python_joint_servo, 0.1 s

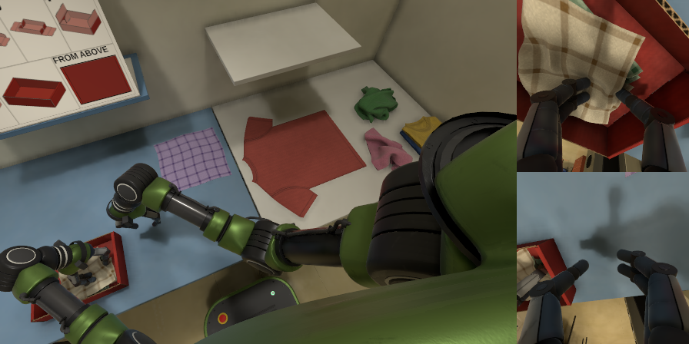R joints -42 21 86 26 -77 139, 465 194 103, 0 0 -100, -10 -100 0, 40, tips 0 -29 145, 12 28 146, -12 28 146. L joints 34 1 100 37 -105 96, 412 381 22, -11 3 -99, 49 -87 -8, 36, tips 0 27 145, 12 -26 146, -12 -26 146. Torso joints 653. Base. Camera 94 -26 842, 46 -21 -86, -41 -91 0
right.servo_j([-0.741, 0.372, 1.507, 0.456, -1.342, 2.429])
right.gripper.move(0.040)
right.move_thumb(0.000, -0.029, 0.145)
right.move_index(0.012, 0.028, 0.146)
right.move_middle(-0.012, 0.028, 0.146)
left.servo_j([0.589, 0.015, 1.753, 0.637, -1.837, 1.680])
left.gripper.move(0.036)
left.move_thumb(0.000, 0.027, 0.145)
left.move_index(0.012, -0.026, 0.146)
left.move_middle(-0.012, -0.026, 0.146)
torso.move(0.653)
base.move(0.000, 0.000, 0.000)

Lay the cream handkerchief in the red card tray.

right.servo_j([-0.741, 0.372, 1.506, 0.456, -1.342, 2.429])
right.move_middle(-0.012, 0.029, 0.146)
left.servo_j([0.581, 0.034, 1.726, 0.632, -1.888, 1.597])
left.gripper.move(0.037)
left.move_index(0.012, -0.025, 0.146)
left.move_middle(-0.012, -0.026, 0.147)
